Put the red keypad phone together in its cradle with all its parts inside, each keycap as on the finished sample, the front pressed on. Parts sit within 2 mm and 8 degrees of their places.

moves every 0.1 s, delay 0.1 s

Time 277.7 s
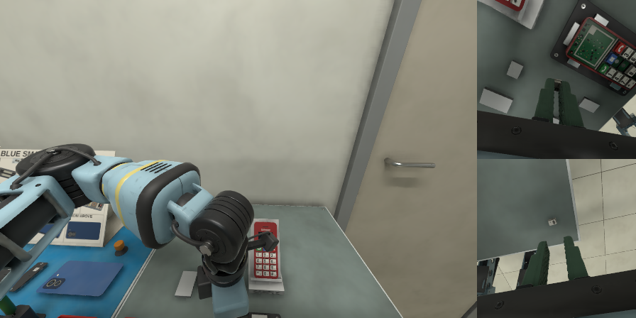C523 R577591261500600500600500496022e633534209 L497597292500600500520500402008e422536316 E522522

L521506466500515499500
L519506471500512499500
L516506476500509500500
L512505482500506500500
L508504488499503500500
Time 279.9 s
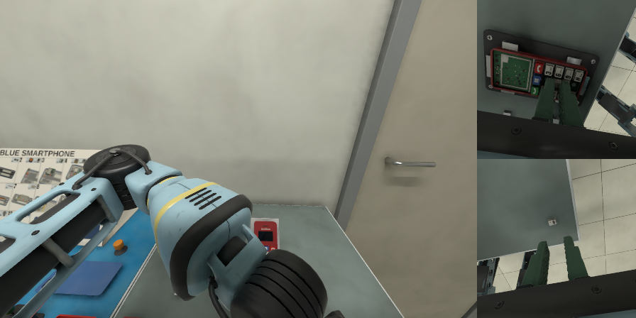C523 R577590261500600500600500496022e633534208 L510602272500600500495500400008e448536317 E522522

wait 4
L500501501
hold
hold
hold
L501501500
hold
L500501500
hold
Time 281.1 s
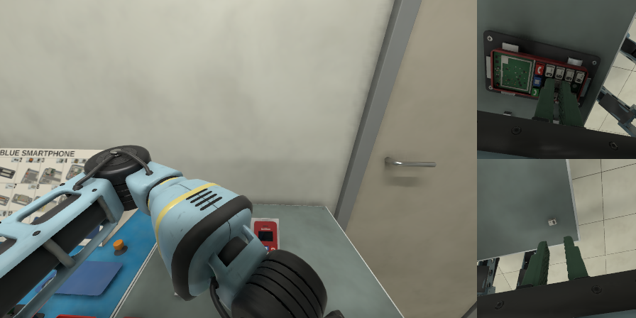C523 R577590261500600500600500496022e633534208 L510602273500600500495500400008e448537317 E522522

hold
hold
hold
L500501500
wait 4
L500499500
L500499500501500500505
hold
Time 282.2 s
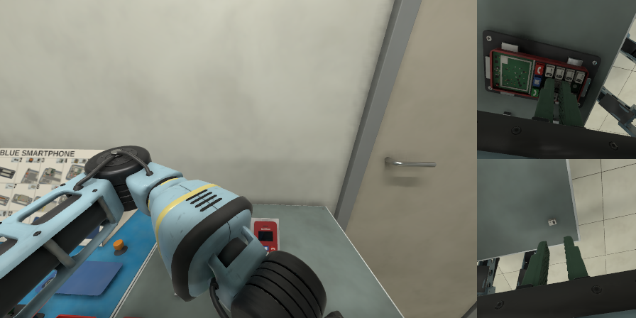C523 R577590261500600500600500496022e633534208 L510602273500600500495500400008e448537317 E522522

hold
hold
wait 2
L501498501
L501496501
L498494504500498500500
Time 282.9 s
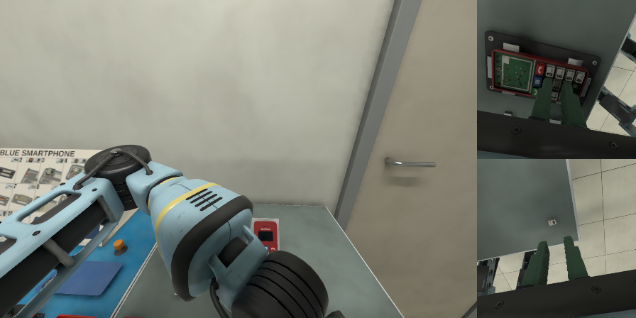C523 R577590261500600500600500496022e633534208 L510602273500600500495500400013e448536317 E522522

L494494507500495500504
L489494513500491500500
L486495519500488500500
L484496524500485500500e470496501
L483497527500483500500e468497500
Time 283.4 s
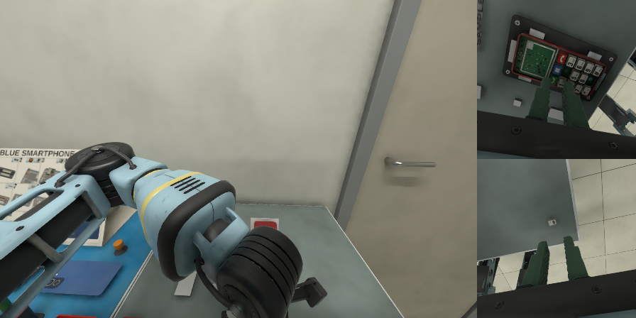C523 R577591261500600500600500496022e633534208 L506599280500600500510500401017e441535317 E522522

L482496527500482500500e467498499
L481496525500483500500e468500498
L480496526500483500500e469500496
L480498526500482500504e470501495
L481500527500482500500
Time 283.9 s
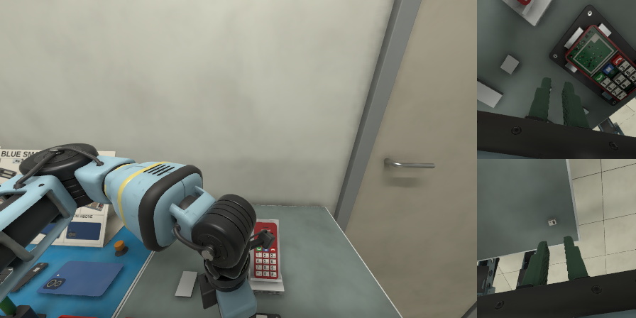C523 R577592261500600500600500496022e633534209 L495598294500600500542500409017e423535317 E522522

L483500529500483500500
L484500529500483501497
L484499529500483501500
L486500529501482500500
L488502530501482500500
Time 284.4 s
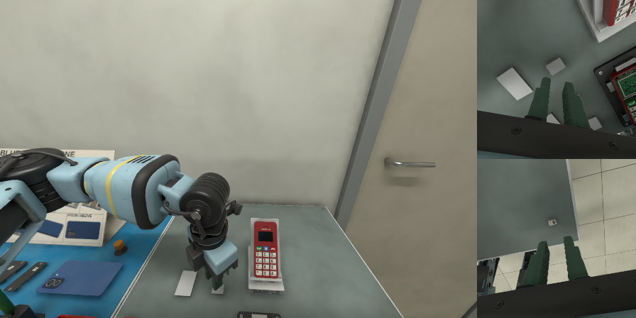C523 R577591261500600500600500496022e633534208 L486597309500600500569500427018e410537314 E522522

L489502531500483500500e490500496
L490500532500483500500
L490499531500483500500
L490500531500482500500
L489501530501482500500
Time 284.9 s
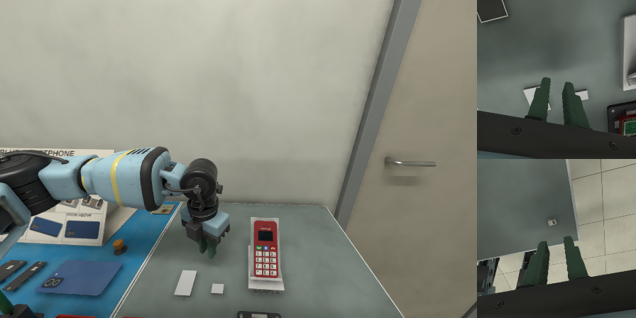C523 R577590261500600500600500496022e633534208 L480597326500600499589500454018e405537312 E522522

L489501530501483500500
L488502529500483500500
L488502528500483501500
L489502528500482501500e501497500
L490502527501482500500e502499501
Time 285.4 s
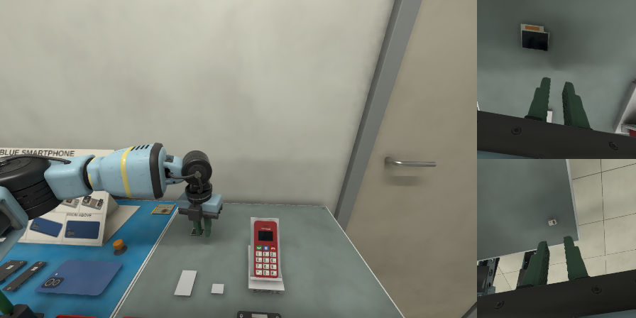C523 R577590261500600500600500496022e633534208 L474598341499600499599500485018e403539311 E522522

L489502529501483500500e502501501
L488503530500483500500
L489502531500483500500
L490502531501483500500
L490503529501484500500
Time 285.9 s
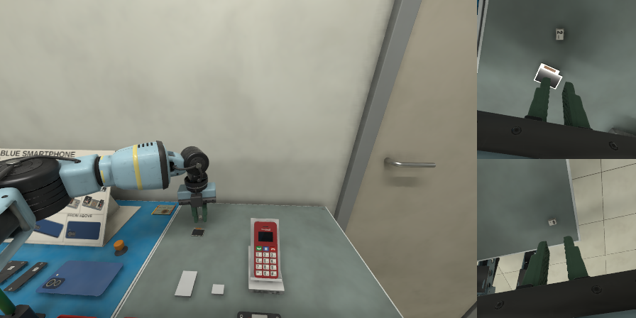C523 R577591261500600500600500496022e633534209 L468600358500600499598500518018e406540312 E522522

L491505525500486500500
L493508520500490500500
L494511516501493500500
L496511510
L499510506
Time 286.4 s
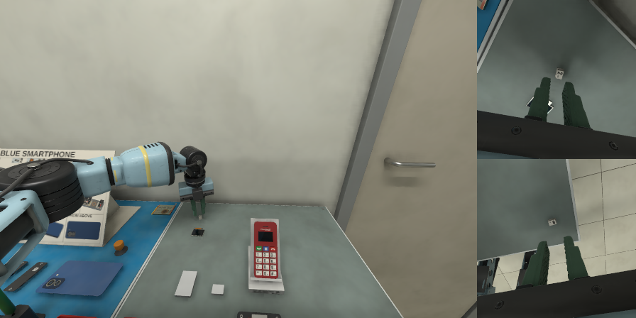C523 R577591261500600500600500496022e633534208 L464604369500600500593500537018e410543314 E522522

L501507504
L500505503
hold
hold
hold
L501501500
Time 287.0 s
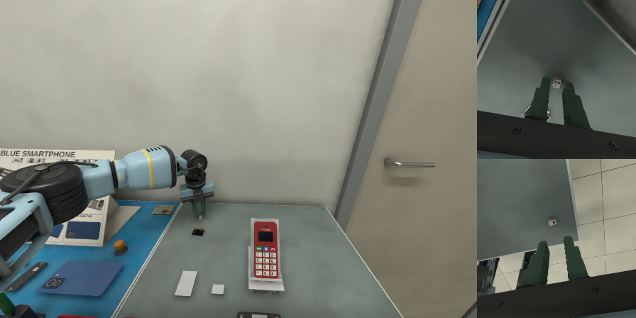C523 R577591261500600500600500496022e633534209 L464607371500600500593500537018e411544315 E522522

L501503500
L501504500
L501503500
L501502500
L501501500
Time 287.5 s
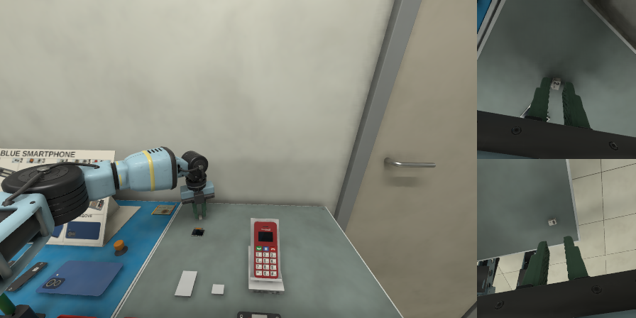C523 R577591261500600500600500496022e633534208 L464608371500600500593500537018e411545315 E522522

hold
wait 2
L500501500
L499502500500501500500
hold
L500500500
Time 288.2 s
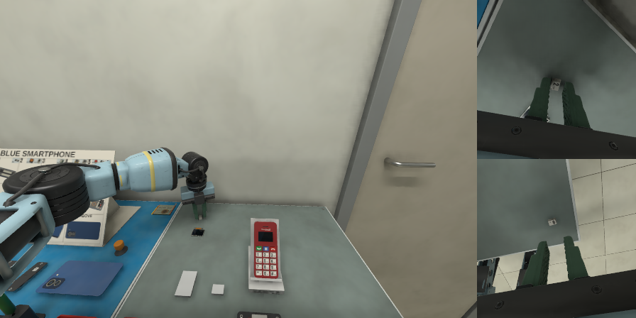C523 R577591261500600500600500496022e633534208 L464609371500600500593500536018e411545315 E522522

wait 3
L500500500500500500496
hold
L500500500500500500496
hold
L500500500500500500497
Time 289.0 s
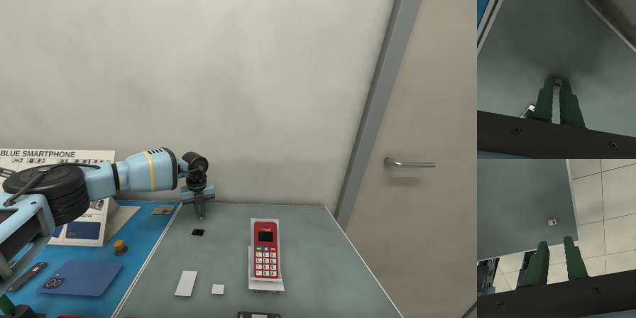C523 R577591261500600500600500496022e633534209 L464609371500600500593500536010e411545315 E522522

hold
L500502500500500500497
hold
hold
hold
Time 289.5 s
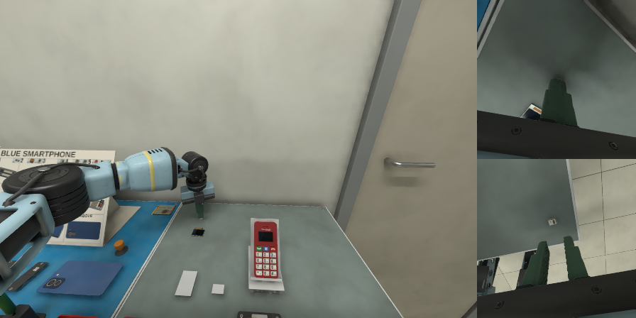C523 R577591261500600500600500496022e633534209 L464608371500600500593500536000e411545315 E522522

hold
hold
L500500501
L500498501500500500518
hold
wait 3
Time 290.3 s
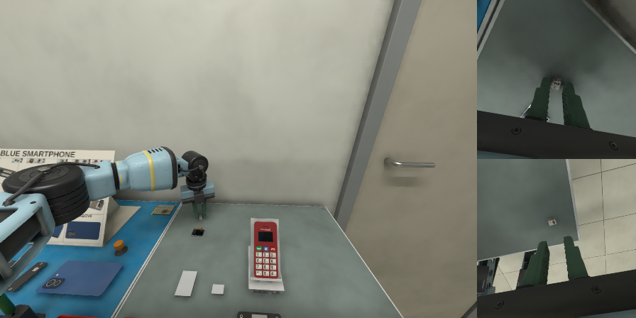C523 R577591261500600500600500496022e633534209 L464608371500600500593500536018e411545315 E522522

hold
L500501500
L500503499
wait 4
L500501500
hold
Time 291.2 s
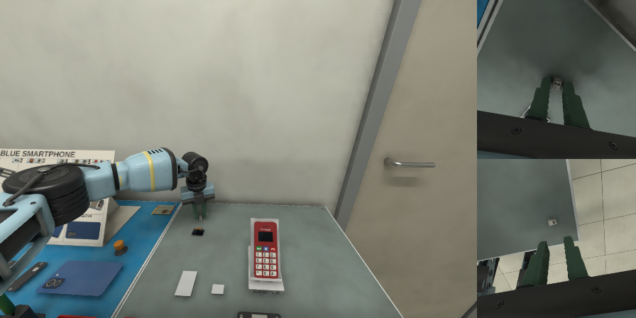C523 R577591261500600500600500496022e633534209 L464609371500600500593500536018e411545315 E522522

hold
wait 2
L499500500500500500497
hold
L500500500500500500497
hold
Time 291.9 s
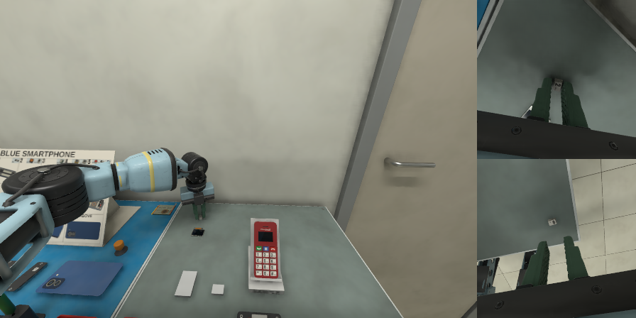C523 R577591261500600500600500496022e633534209 L464609371500600500593500536012e411545315 E522522

L500500500500500500497
hold
L500500500500500500497
hold
hold
hold
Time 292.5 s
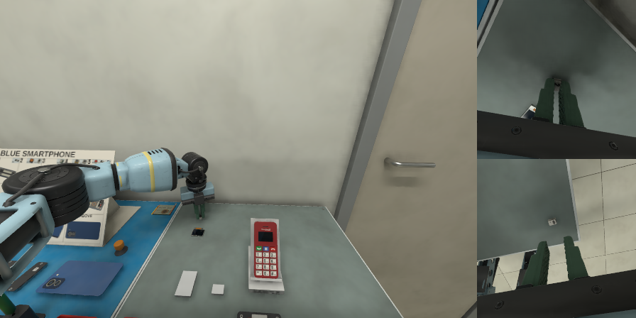C523 R577591261500600500600500496022e633534209 L464609371500600500593500536008e411545315 E522522

L500499500
L500496499
L500491496500499500500
L500486492500498500500
L501482485500496500500e491488496
Re500499500 L503481478499493500500e489486494
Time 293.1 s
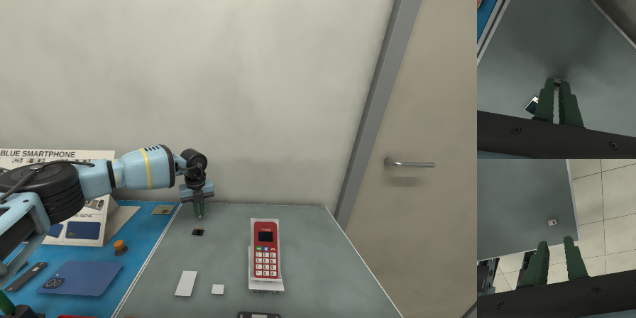C523 R577591261500600500600500496022e633534209 L464604368500600500592500538008e410544314 E522522

L505482471500491500500
L507487465500489500500
L510490462500487500500
L512496460499485500500
L512499460499485500500
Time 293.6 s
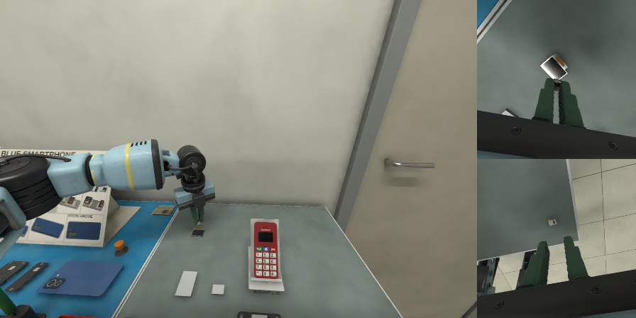C523 R577591261500600500600500496022e633535209 L468597351500600501583500556008e403539311 E522522

L513499458499485500500
L513498458499485500500
L513497458500485500500e500492498
L513496458500485500500
L514496459499485500500
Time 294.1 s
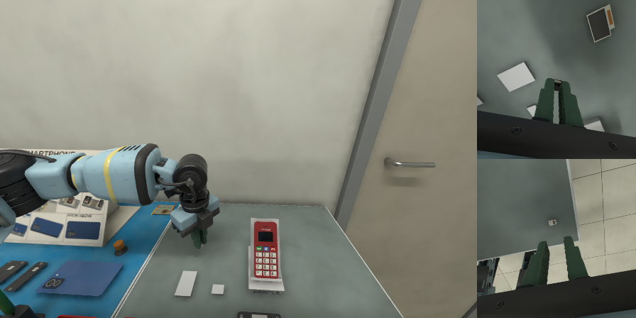C523 R577591261500600500600500496022e633534208 L475595328500600500564500577008e400536309 E522522

L515497460499485500500
L516499461499485500500
L518501462500486500500
L521502462500487500500e524490507
L524502465500487500500e528489508
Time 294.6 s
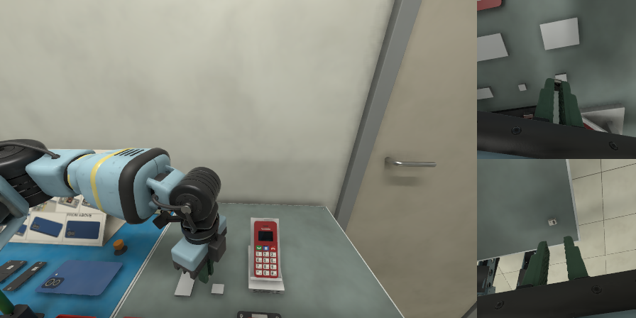C523 R577590261500600500600500496022e633534208 L484595306499600500541500591008e406532311 E522522

L525503467499487500500e532490507
L527504467499488499500e537493506
L529504467500488499500
L528505468500488500500
L526507470500489500500
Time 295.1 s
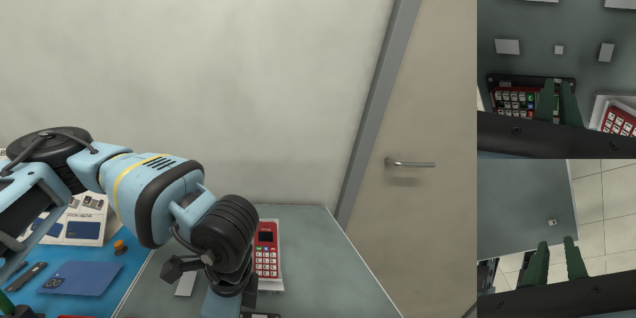C523 R577591261500600500600500496022e633534209 L499597289500600500519500598008e425528315 E522522

L524506475500491500500
L521505479499493499500
L516504484499495499500
L510504490
L505503495500499500500
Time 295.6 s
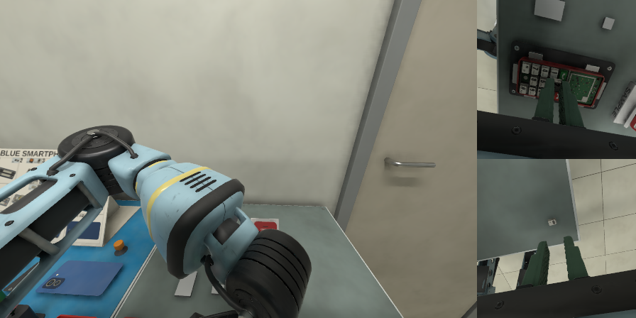C523 R577591261500600500600500496022e633534209 L509600277500600500505501600008e444527315 E522522

L503502498
hold
L500501500
Le500496499
hold
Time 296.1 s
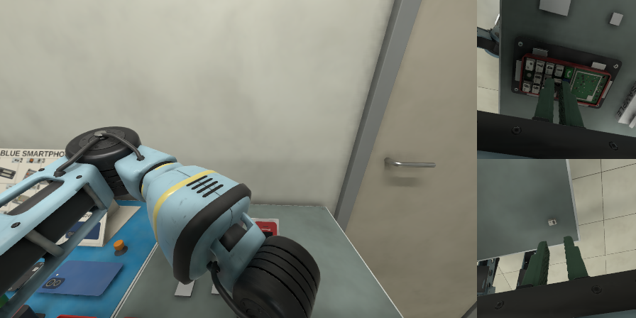C523 R577591261500600500600500496022e633534208 L511601276500600499505501600008e446528315 E522522

hold
hold
L501501500
L501502499
L501504499
L500505500
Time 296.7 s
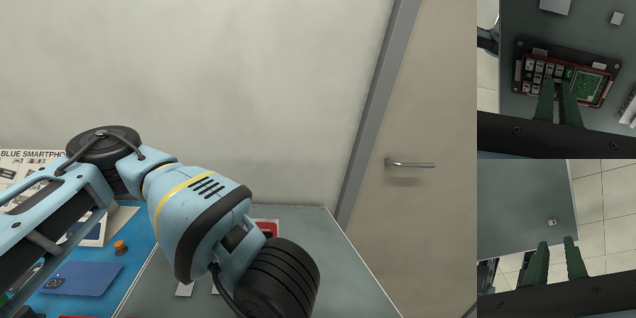C523 R577591261500600500600500496022e633534209 L511602276500600499505501600008e447527315 E522522

hold
hold
hold
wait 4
L500501500
hold
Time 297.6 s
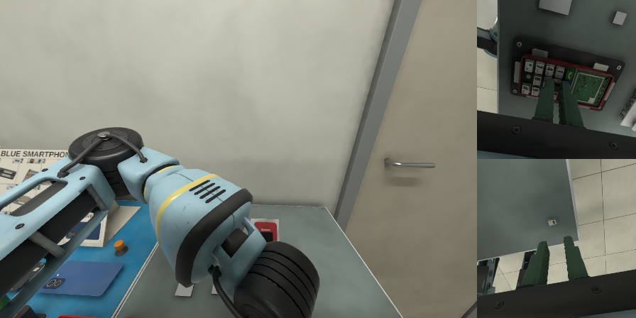C523 R577591261500600500600500496022e633534209 L511603276500600499505501600008e447528315 E522522

L501501500
hold
L500501500
hold
hold
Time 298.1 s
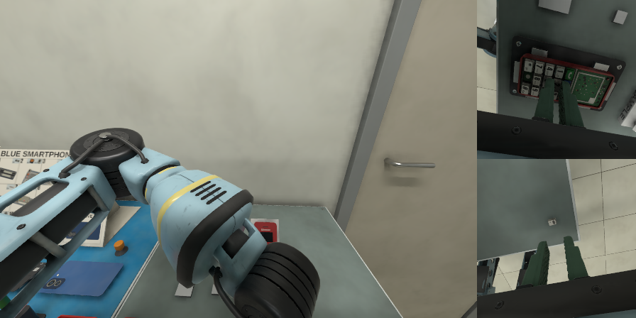C523 R577591261500600500600500496022e633534209 L511603276500600499505501600008e447528315 E522522

hold
hold
hold
hold
L500500500500500500505
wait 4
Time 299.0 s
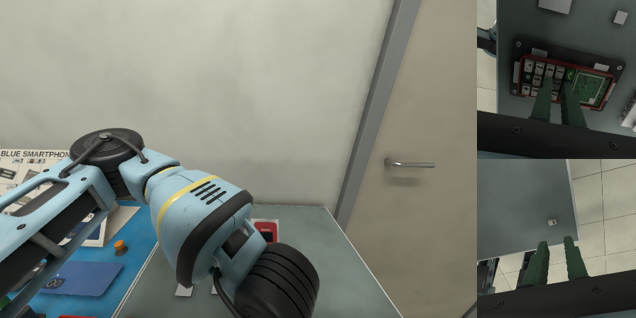C523 R577591261500600500600500496022e633534209 L511603276500600499505501600013e447528315 E522522

hold
L500498500
L499496500500501500504
L497495502500502500500
L494494505500504500500
L489494509500508500500
L485494513500512501503
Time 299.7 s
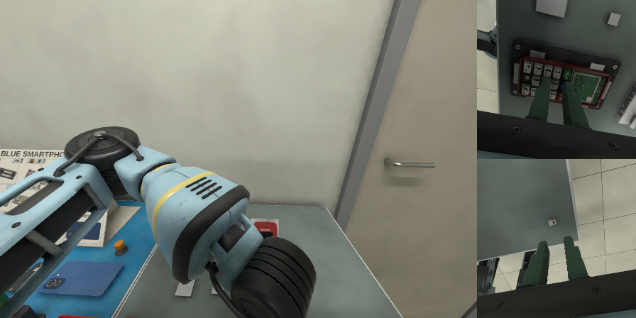C523 R577591261500600500600500496022e633534209 L510601277500600500508500600017e445528315 E522522

L482495517500515501500
L482497519500516501504
L480498521500517501500
L479498522501517501504
L478497520501517501500e471501497
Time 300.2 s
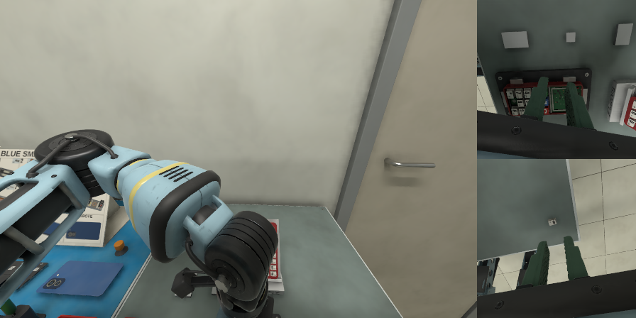C523 R577591261500600500600500496022e633534209 L500599286499600500535501594024e431529316 E522522

L478497519500517501503e471501496
L479496519500517501500e472501495
L479496520501517501503
L480496522501518501500
L481496525501518500503
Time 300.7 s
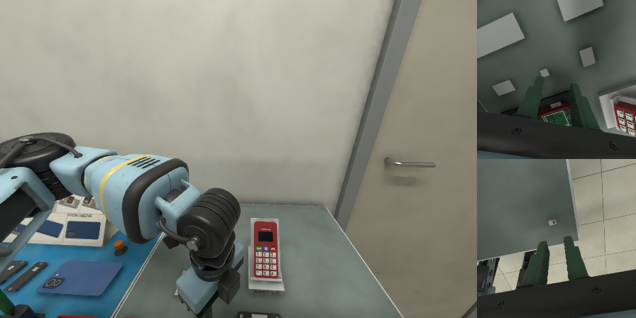C523 R577591261500600500600500496022e633534208 L488597297497600501563501578034e416530314 E522522

L482499528501517501500
L484501529501517501500
L487504532501517501500
L490506536501517501505e490505497
L490507536502517501500
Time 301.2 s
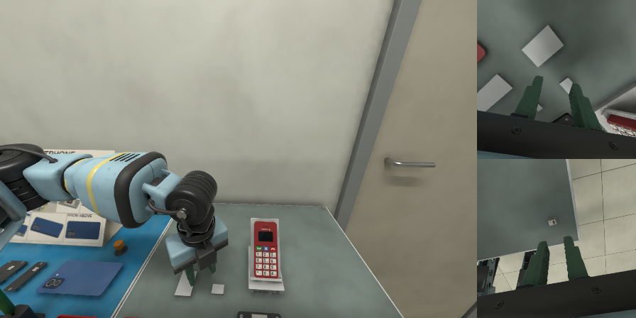C523 R577591261500600500600500496022e633534208 L479596312497600504584500554037e404535311 E522522

L489506535502518501500
L487505534502518501500
L487503534502517500505
L487502535502517500500
L488502535502517500500
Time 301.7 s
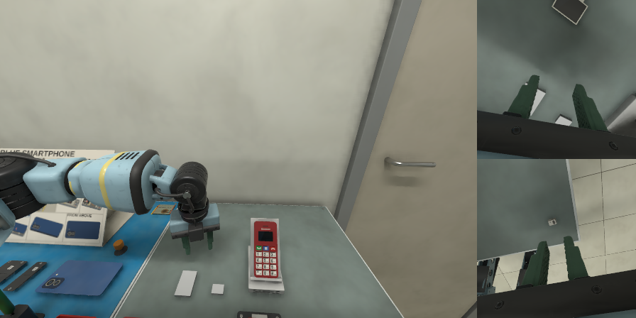C523 R577591261500600500600500496022e633534208 L473599331498600507597500524047e399538309 E522522

L489504534502516500500e497502499
L490506530501514500503e500500500
L492508525501511500500e501503501
L494509519501508500500
L496509513
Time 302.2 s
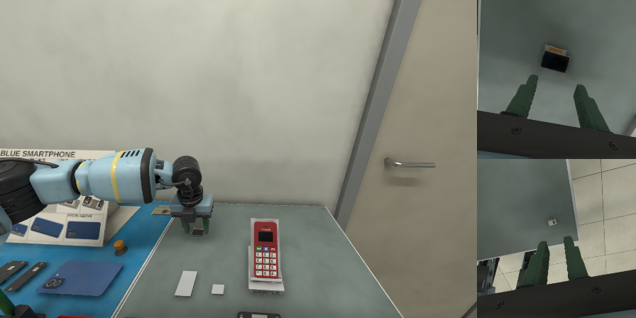C523 R577591261500600500600500496022e633534208 L467602348500600509600500497050e398540309 E522522

L498508507501501500500
L499507503
L500505502
hold
L500501501
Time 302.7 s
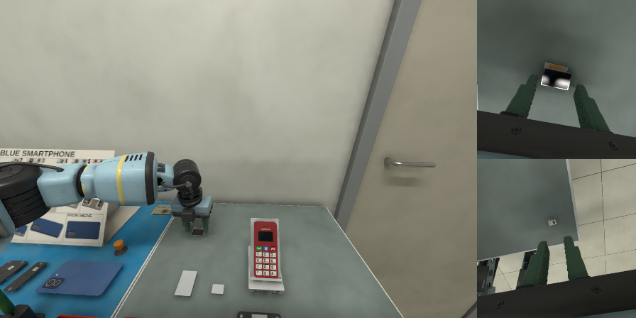C523 R577591261500600500600500496022e633534208 L466606352501599510600500493050e398542309 E522522

hold
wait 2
L499501500
L499503500
L499505500
L500505500
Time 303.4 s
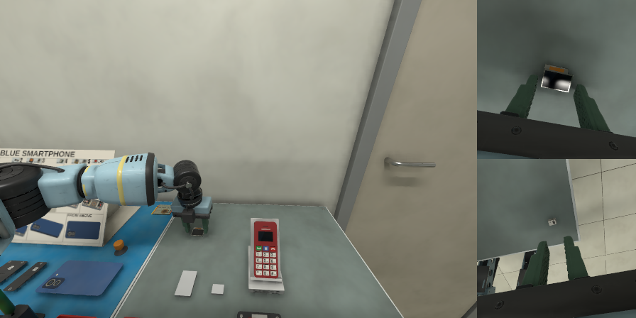C523 R577591261500600500600500496022e633534208 L466607352501599510600500493050e398542309 E522522

L500504500
L501503500
L501503500
hold
L499502500
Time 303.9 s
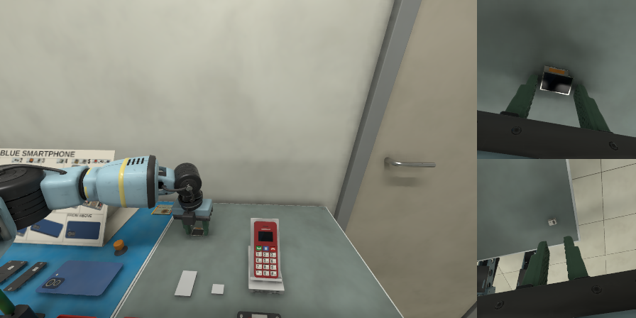C523 R577591261500600500600500496022e633534208 L466609352501599510600500493050e399543310 E522522

hold
L499501500
L500501500
hold
L500501500
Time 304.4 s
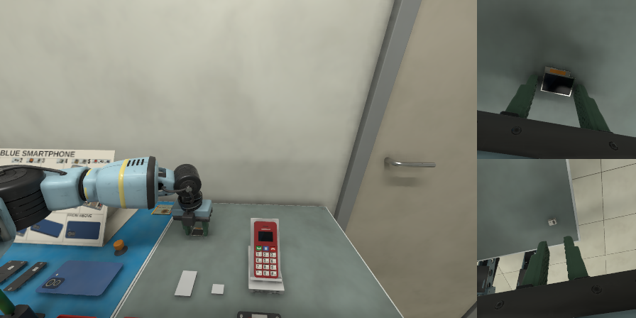C523 R577591261500600500600500496022e633534208 L466610352501599510600500493050e398543310 E522522

hold
L500500500
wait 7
L500500500500500500497
hold
L500500500500500500497
hold
L500500500500500500497
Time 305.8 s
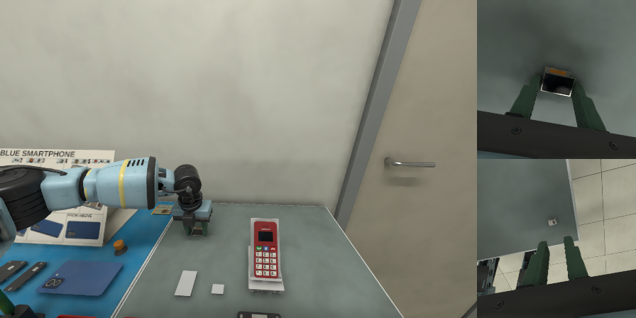C523 R577591261500600500600500496022e633534208 L466610352501599510600500493044e398543310 E522522

hold
L500500500500500500497
hold
L500500500500500500497
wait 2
L500498499500500500497
L501496499
L503492496
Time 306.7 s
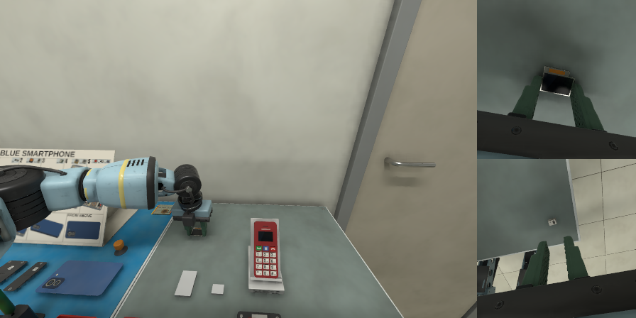C523 R577591261500600500600500496022e633534208 L466610352501599510600500493040e398543309 E522522

L505488491
L508484484499500500500
L511482477
L515482471498500501500
L518485468
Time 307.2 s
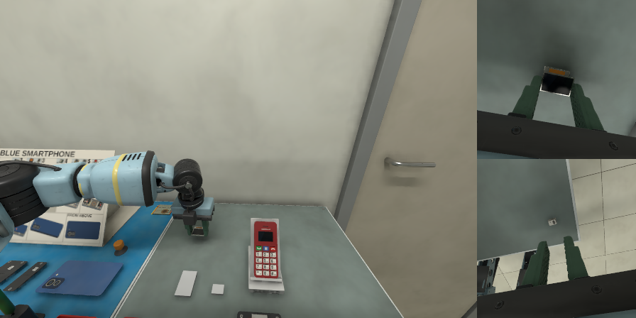C523 R577591261500600500600500496022e633534208 L469603345501600510600500493040e398541309 E522522

L519490465498499500500
L519494463498499500500e509492503
L521497461497500500500e515492505
L523499460497500500500e518493506
L525499460
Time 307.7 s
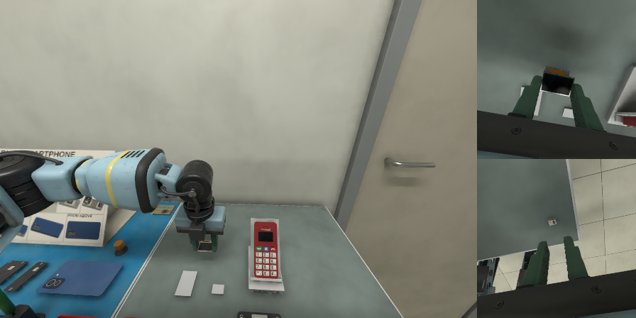C523 R577591261500600500600500496022e633534209 L479598326500600506600500494040e404537311 E522522

L526498462498500500500
L526497463497500500500
L525499465
L526501466498500500500e532494506
L527503466498500500500e535494505
